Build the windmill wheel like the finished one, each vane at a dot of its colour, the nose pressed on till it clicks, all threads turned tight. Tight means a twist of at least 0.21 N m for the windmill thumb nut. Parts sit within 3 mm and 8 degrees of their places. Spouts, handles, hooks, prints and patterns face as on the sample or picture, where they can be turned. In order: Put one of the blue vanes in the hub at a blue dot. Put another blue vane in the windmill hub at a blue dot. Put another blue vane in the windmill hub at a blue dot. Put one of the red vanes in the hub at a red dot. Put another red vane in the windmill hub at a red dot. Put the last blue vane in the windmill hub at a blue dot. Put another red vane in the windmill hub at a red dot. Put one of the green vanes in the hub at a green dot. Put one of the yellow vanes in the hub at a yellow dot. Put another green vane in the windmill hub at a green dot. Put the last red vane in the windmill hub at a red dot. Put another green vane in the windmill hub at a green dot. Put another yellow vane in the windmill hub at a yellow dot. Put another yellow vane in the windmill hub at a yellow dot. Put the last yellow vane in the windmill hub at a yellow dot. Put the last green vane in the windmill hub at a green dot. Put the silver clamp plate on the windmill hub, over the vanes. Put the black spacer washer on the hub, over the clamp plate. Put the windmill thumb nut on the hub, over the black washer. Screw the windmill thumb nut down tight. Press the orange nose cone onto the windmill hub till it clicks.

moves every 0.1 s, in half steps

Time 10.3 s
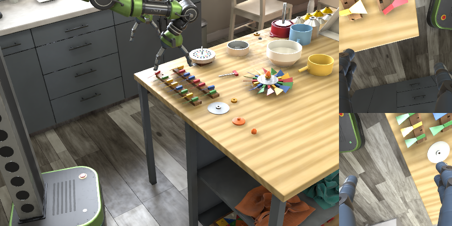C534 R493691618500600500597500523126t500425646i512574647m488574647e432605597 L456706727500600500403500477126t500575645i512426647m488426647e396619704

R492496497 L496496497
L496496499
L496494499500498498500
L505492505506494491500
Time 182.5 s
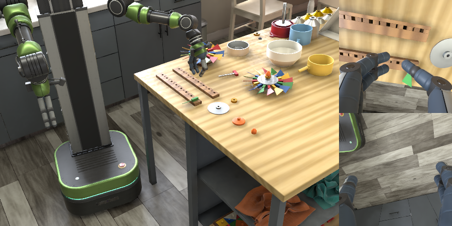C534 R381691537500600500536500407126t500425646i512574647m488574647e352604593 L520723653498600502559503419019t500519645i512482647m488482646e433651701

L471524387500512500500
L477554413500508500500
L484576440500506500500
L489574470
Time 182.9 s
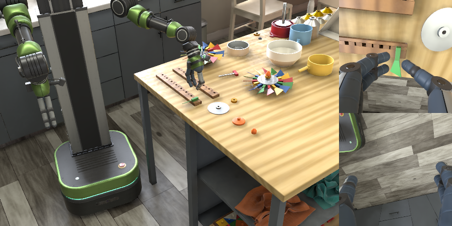C534 R381691537500600500536500407126t500425646i512574647m488574647e352604593 L516731636498600504554504416019t500519645i512482647m488482646e438649695

L494552489
L496526499
hold
L498500502
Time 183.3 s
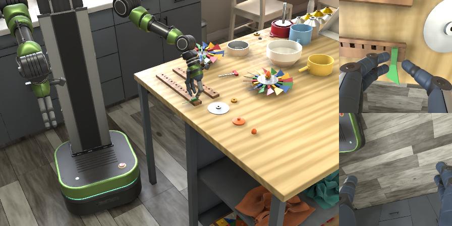C534 R381691537500600500536500407126t500425646i512574647m488574647e352604593 L516738635498600503554504416019t500519645i512482647m488482646e441648693

hold
hold
L497506504
L497514506500498500500
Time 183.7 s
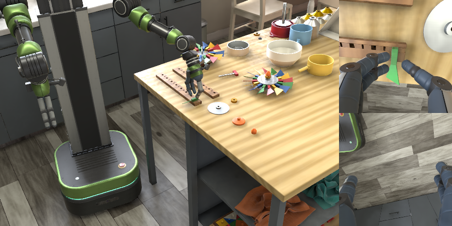C534 R381691537500600500536500407126t500425646i512574647m488574647e352604593 L515739635498600503554504416019t500519645i512482647m488482646e441648693

L497522508
L497522506
L497520504
L500514502
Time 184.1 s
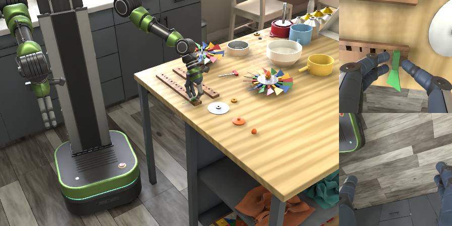C534 R381691537500600500536500407126t500425646i512574647m488574647e352604593 L515743636498600503554504416019t500519645i512482647m488482646e442648692

L498508502
hold
L498500502
hold
hold
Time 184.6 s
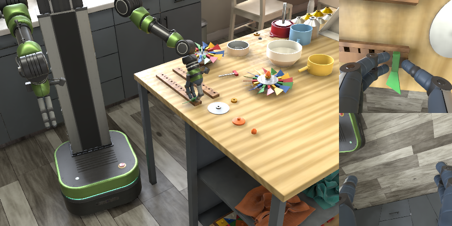C534 R381691537500600500536500407126t500425646i512574647m488574647e352604593 L515744635498600503554504416019t500519645i512482647m488482646e443648692

Lt500496500i500504500m500503500
Lt500495500i500505500m500504500
Li500505500m500504500
Lt500495500i500505500m500504500
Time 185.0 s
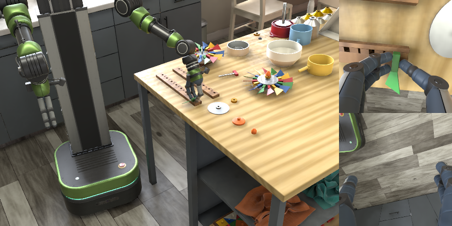C534 R381691537500600500536500407126t500425646i512574647m488574647e352604593 L515744635498600503554504416011t500514645i512487647m488486646e443648692

Lt500495500i500505500m500504500
Lt500501500i500501500m500501500
Lt500497498i500503498m500502499
Lt500493497i500506497m500505498
L498498502t500489496i500507497m500506498
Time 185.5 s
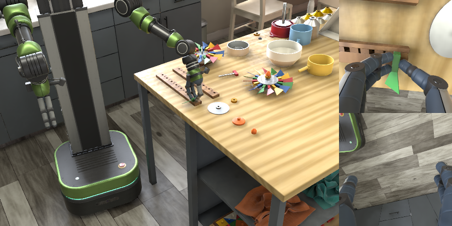C534 R381691537500600500536500407126t500425646i512574647m488574647e352604593 L515744636498600503554504416009t500513645i512488646m488487646e443648692

L498494502t500490496m500506497
L498486502i500507497m500507497
L498468502
L499448504
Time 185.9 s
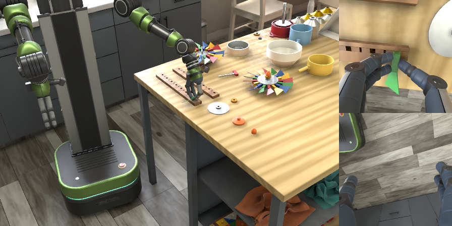C534 R381691537500600500536500407126t500425646i512574647m488574647e352604593 L515742636498600503554504416007t500512645i512488646m488487646e442648693

L503428509500508500500
L509418520500518500500
L521422540500538500500
L534434561500558500500
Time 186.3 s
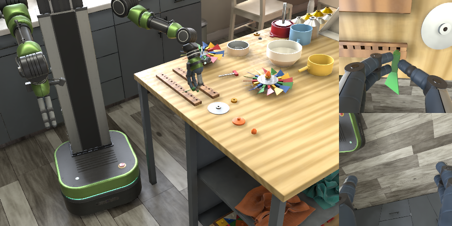C534 R381691537500600500536500407126t500425646i512574647m488574647e352604593 L517729638499600503546504411007t500512645i512488646m488487646e438649696

L545458581500578500500
L551476592500590500500
L554490597500596500500
L552496599498598500500
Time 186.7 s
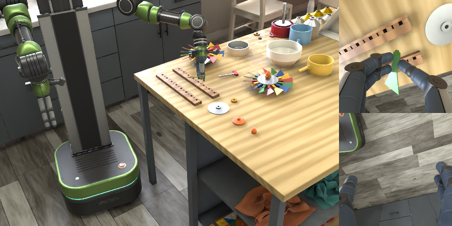C534 R381691537500600500536500407126t500425646i512574647m488574647e352604593 L525724653501600504498504400007t500512645i512488646m488487646e446648698

L550498598498600500500
L545496599498600500500
L541496601500598498500
L537496602500598498500
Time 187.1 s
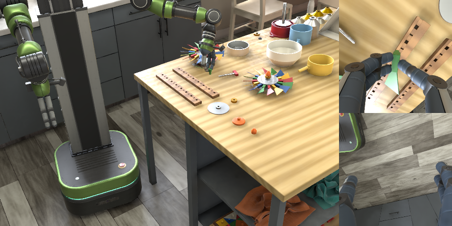C534 R381691537500600500536500407126t500425646i512574647m488574647e352604593 L534724671503600501442503419007t500512645i512488646m488487646e461642700

L533496601500598498500
L531496601500598500500
L527498602502598500500
L524498604502598500500
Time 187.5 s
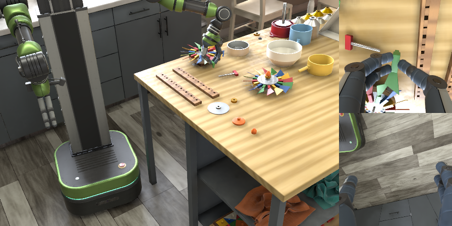C534 R381691537500600500536500407126t500425646i512574647m488574647e352604593 L540724688504600498407503465007t500512645i512488646m488487646e474635703

L518498605502600500500
L516496606500600500500
L512496606500600500500
L510496605500598498500
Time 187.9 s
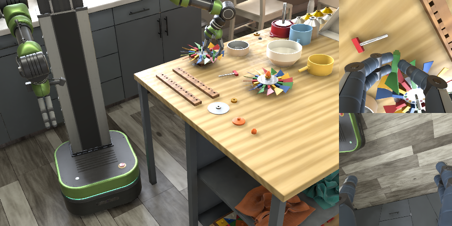C534 R381691537500600500536500407126t500425646i512574647m488574647e352604593 L543723706502600495403503523007t500512645i512488646m488487646e481629706

L505498607502598498500
L503498608502600498500
L501498608502600498500
L502498606502598498500
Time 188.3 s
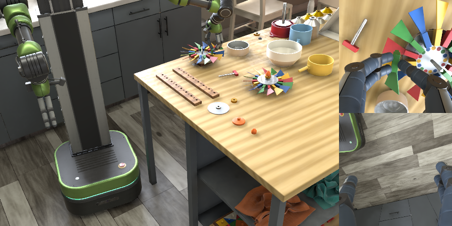C534 R381691537500600500536500407126t500425646i512574647m488574647e352604593 L544723725499600493432504573007t500512645i512488646m488487646e477632711

L499500597502590498500
L499502587502580498500
L499514563502560498500
L499528540502538498500
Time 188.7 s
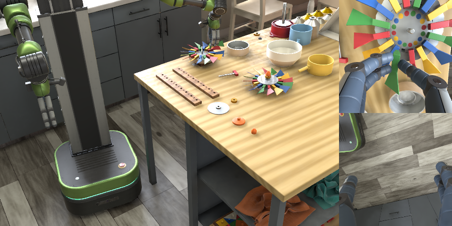C534 R381691537500600500536500407126t500425646i512574647m488574647e352604593 L544724740496600494474504596007t500512645i512488646m488487646e471636715

L498536520502518498500
L499534508
L500522502
hold
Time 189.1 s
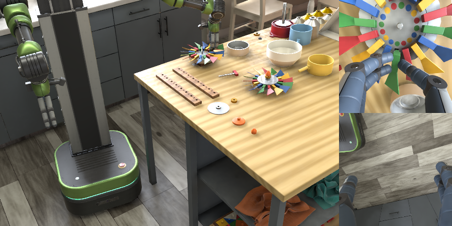C534 R381691537500600500536500407126t500425646i512574647m488574647e352604593 L545730743496600496482504598007t500512645i512488646m488487646e473635716

hold
hold
hold
hold
L498500500500496500500
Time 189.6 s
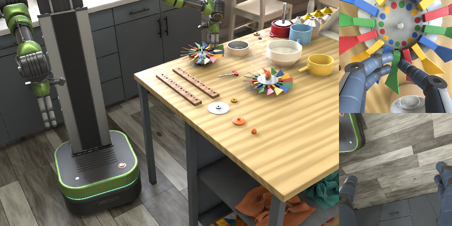C534 R381691537500600500536500407126t500425646i512574647m488574647e352604593 L545731742496600496481503598007t500512645i512488646m488487646e474635716

L498500500500494500500
L498502500500494500500
L498502500
L498504502
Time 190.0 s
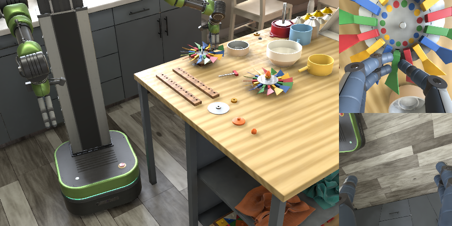C534 R381691537500600500536500407126t500425646i512574647m488574647e352604593 L545731742497600496478503598007t500512645i512488646m488487646e475633716

L496504501
L496504501
L498504502
hold
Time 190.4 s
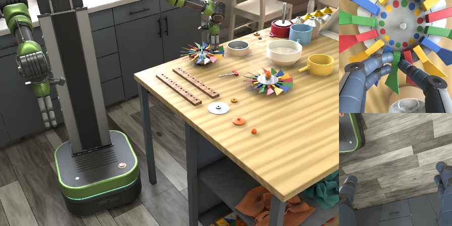C534 R381691537500600500536500407126t500425646i512574647m488574647e352604593 L545733742496600496478503598007t500512645i512488646m488487646e476633716

hold
hold
hold
L498498500t500496499i500504499m500504499
Lt500499500i500501500m500501500
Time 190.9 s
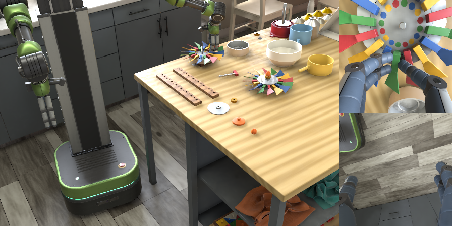C534 R381691537500600500536500407126t500425646i512574647m488574647e352604593 L545733742496600496478503598008t500512645i512488646m488487646e477632716

Lt500501500i500498500m500498500
Lt500503500i500497500m500497500
L496496501t500504500i500496500m500496500
L496492501
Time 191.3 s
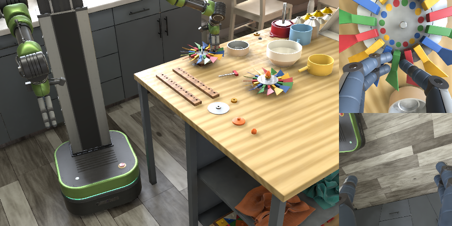C534 R381691537500600500536500407126t500425646i512574647m488574647e352604593 L545733742496600496478503598013t500515645i512485646m488484646e477632716

L495486503m500499500
L497480508502502500500t500501500
L495482515504504499500t500501500i500499500
L496488522508506499500t500501500i500499500
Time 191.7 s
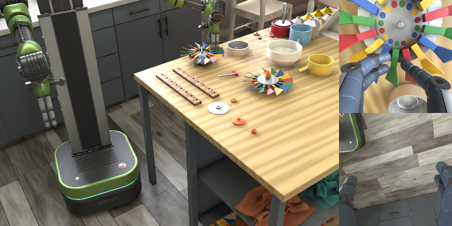C534 R381691537500600500536500407126t500425646i512574647m488574647e352604593 L545730743496600497479502598017t500517645i512483647m488483647e474634716

L496496522508506499500t500502500i500499500m500499500
L497502518i500499500
L496510511504502501500
L497512506
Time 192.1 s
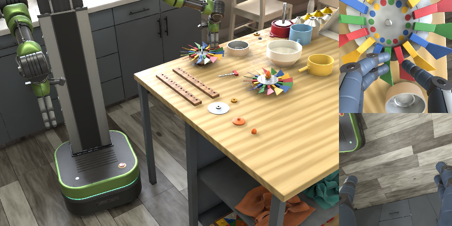C534 R381691537500600500536500407126t500425646i512574647m488574647e352604593 L544731746496600501482499598020t500519645i512482647m488482647e474634716

L499510504
hold
L498490502
L496472501
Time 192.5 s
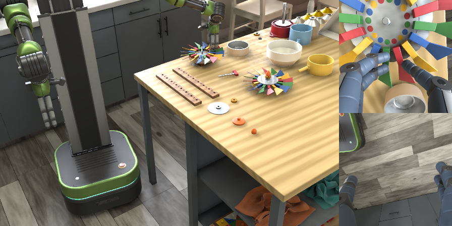C534 R381691537500600500536500407126t500425646i512574647m488574647e352604593 L545732747496600501482498598020t500519645i512482647m488482647e476633717

L494442499500502500500
L491414496500504502500
L481394493501512506500
L468386486502520511500
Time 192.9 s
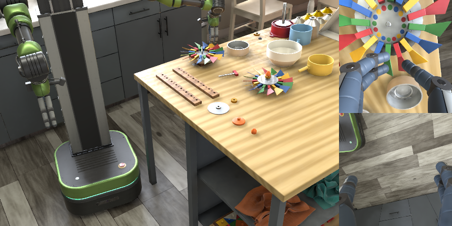C534 R381691537500600500536500407126t500425646i512574647m488574647e352604593 L544719746495600502485497599020t500519645i512482647m488482647e467639715

L451384479503530517500
L442384473504538521500
L434384470506542523500
L435386468508544524500
